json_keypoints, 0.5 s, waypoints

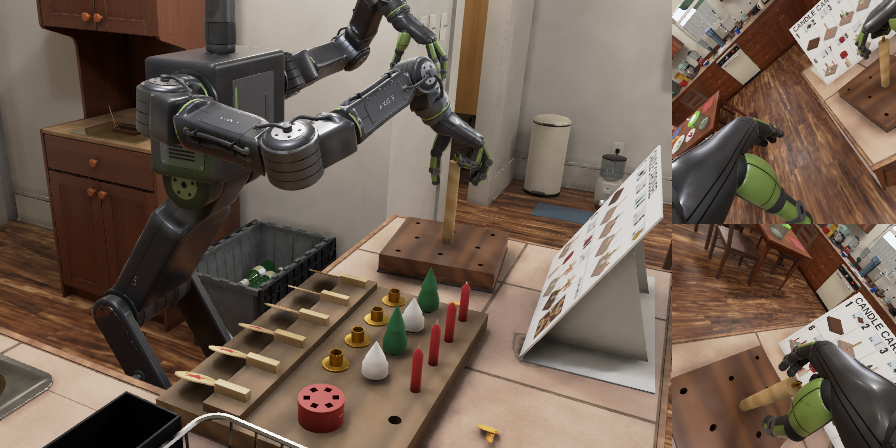R 533 31 180, -1 1 -100, 82 57 -1, 62, tips 15 8 124, 24 85 126, 6 85 125, -10 40 65, -22 39 57. L 340 340 321, 0 0 -100, -100 0 0, 96, tips 15 12 123, 21 -106 124, 4 -106 125, -13 -107 122, -28 -104 102. Base. Camera 813 -1186 563, -37 85 -37, 91 41 3
{"right": {"points": [534.1, 30.0, 299.9, 499.2, 7.6, 180.2, 566.2, 54.1, 179.7], "thumb": [14.9, 8.4, 124.5], "index": [23.8, 85.1, 125.5], "middle": [6.2, 84.8, 125.2], "ring": [-10.0, 40.1, 64.5], "little": [-21.7, 39.1, 56.7]}, "left": {"points": [340.5, 340.5, 440.6, 282.1, 340.4, 320.8, 398.1, 340.5, 320.4], "thumb": [15.0, 12.0, 123.1], "index": [21.1, -105.7, 124.2], "middle": [4.0, -106.2, 125.3], "ring": [-12.5, -106.9, 121.5], "little": [-28.1, -104.4, 102.2]}, "base": [0.0, 0.0, 0.000]}

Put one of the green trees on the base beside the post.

{"right": {"points": [534.0, 30.7, 330.3, 499.1, 8.3, 210.5, 566.2, 54.9, 210.1], "thumb": [15.0, 7.7, 124.6], "index": [23.7, 84.9, 125.5], "middle": [6.2, 84.9, 125.1], "ring": [-10.1, 40.1, 65.2], "little": [-20.9, 39.1, 59.4]}, "left": {"points": [340.5, 340.7, 440.6, 282.1, 340.6, 320.7, 398.1, 340.7, 320.4]}}
